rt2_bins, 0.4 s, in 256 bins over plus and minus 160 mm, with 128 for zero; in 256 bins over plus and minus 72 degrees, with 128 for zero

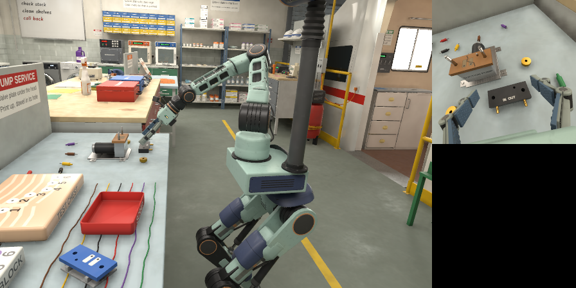R 434 -320 55, 69 -5 -72, -7 -100 0, 124. Base. Camera 397 1008 455, -21 -93 -31, -98 21 5

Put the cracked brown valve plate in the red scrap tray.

0 167 155 175 128 133 128 25 128 128 128
